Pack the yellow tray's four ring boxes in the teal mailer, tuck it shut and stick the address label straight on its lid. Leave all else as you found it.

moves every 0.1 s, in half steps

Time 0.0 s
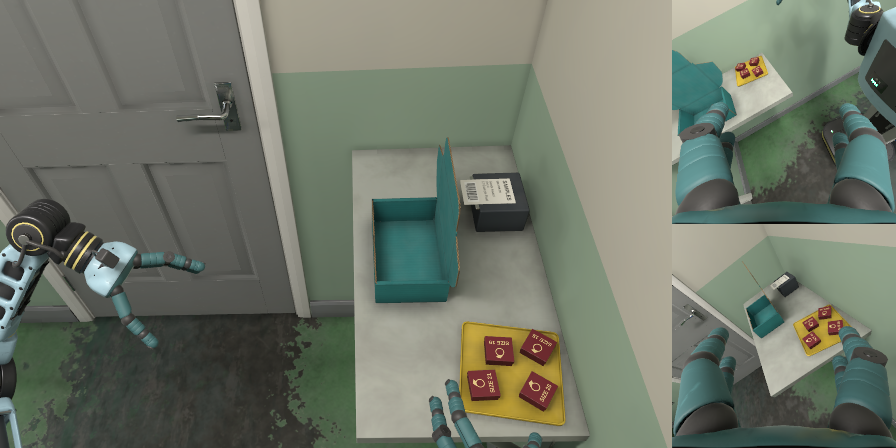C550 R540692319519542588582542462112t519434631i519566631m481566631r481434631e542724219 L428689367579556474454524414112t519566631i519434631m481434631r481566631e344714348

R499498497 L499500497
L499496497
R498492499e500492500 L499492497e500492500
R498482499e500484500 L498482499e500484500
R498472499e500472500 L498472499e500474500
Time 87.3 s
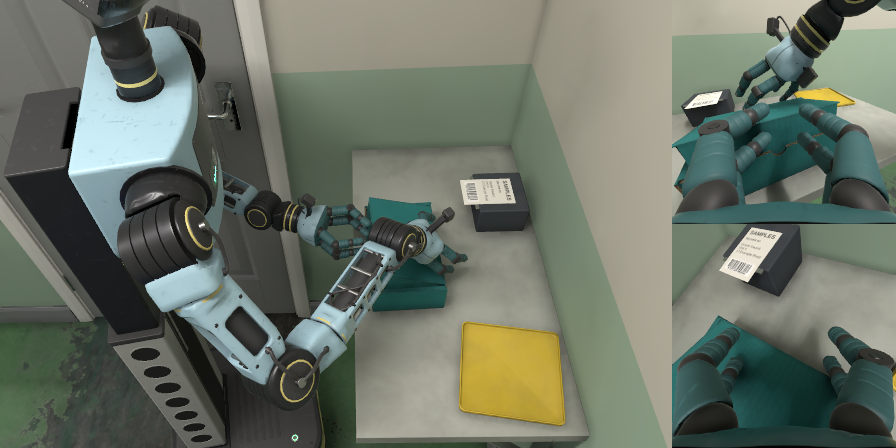C550 R543741432550571549552520417092t518446631i519554631m481554631r481444630e469704344 L501735435594506468467510406030t518523631i519477631m481476631r481523631e385705481

R496512505488488484500r500503501 L487466560538490519500t500499500m500497501r500499500
R496510505488488484500 L497468562539490520500i500501500m500503500
R497512503487490485500r500504501 L504470561539492520500
R497512503486492487500r500504502 L506476555538494519500i500501500m500504499r500499500
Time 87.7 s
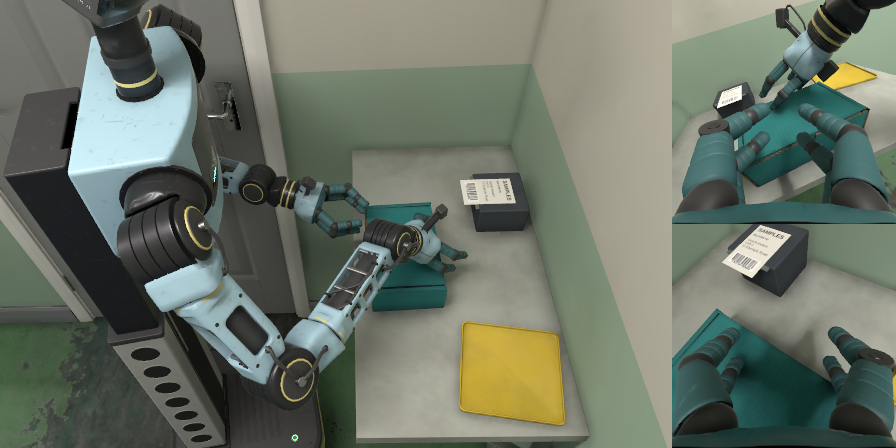C550 R542742433553570548559510420092t518446631i519554631m481554631r481444630e469704344 L501731445594524475469527409028t518522631i519478631m481476631r481523631e377700477

R497510501488494488500 L507482543530496516500
R497510501491496491500r500505502 L506488531521498512500t500499500i500501500m500502500r500499500e500500496
Lr500499500
hold
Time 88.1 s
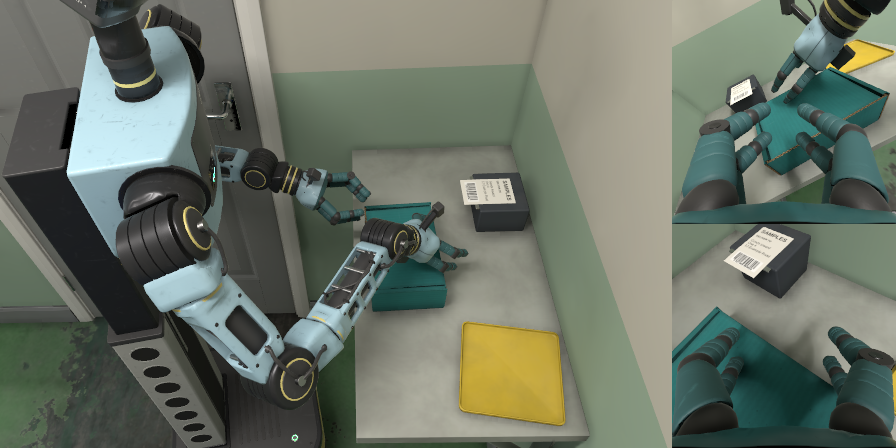C550 R542742433555569547560507420092t518446631i519554631m481554631r481444631e469704344 L501729450592532479468535412027t518521631i519478631m481478631r481522631e377699476

Rr500506501
hold
Rr500506501
hold
Rr500506502
Rr500507502 L502500501
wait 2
L502500501
Rr500507502
hold
Rr500508502
R501512498
R501506498496496500500 L503498503504500502500
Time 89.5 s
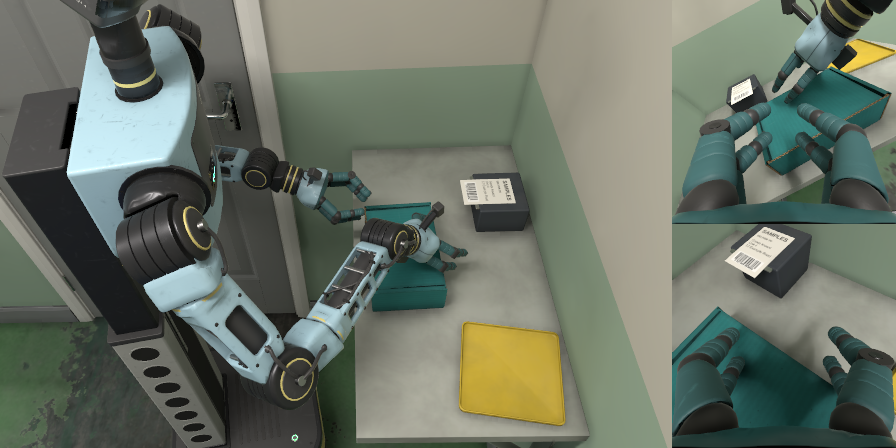C550 R542742433555569548560507421092t518446631i519554631m481554631r481445631e469704344 L502729450592532480468535412026t518521631i519479631m481479631r481521631e377700476

R502498496499492506500t500495500i500505500m500505500r500503502 L505496509509500504500
R501480492508484512500t500488500i500512500m500512500r500494502e526474470 L510492517519500506500
R500462480516480518500r500491502 L514488524528500510500
R492452455516486514500r500489500 L527488527537504510500
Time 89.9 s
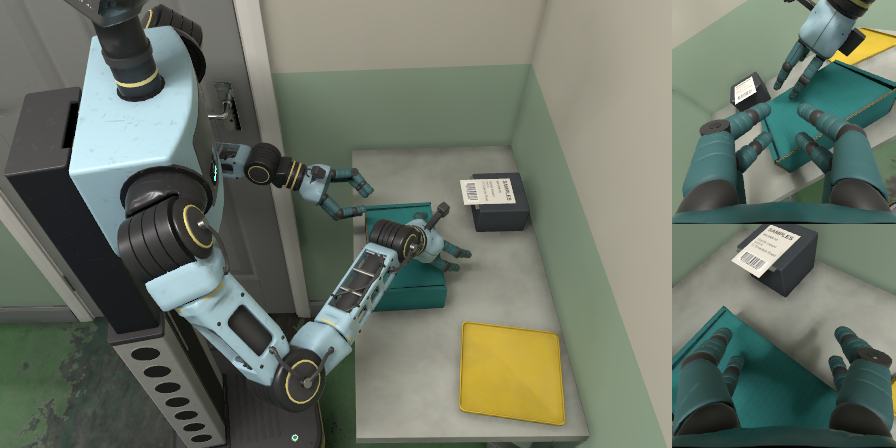C550 R542740432547570554565514425111t518436631i519563631m481563631r481441633e472701340 L503728452591537483467542415026t518521631i519479631m481479631r481521631e378700475

R481456424509496504500r500493498 L540490529542506508500
R473466398501506494500r500496498 L549494528546510505500
R468472385496510485500 L555494529547512503500
R468476379494514484500e438456398 L558494528547514503500
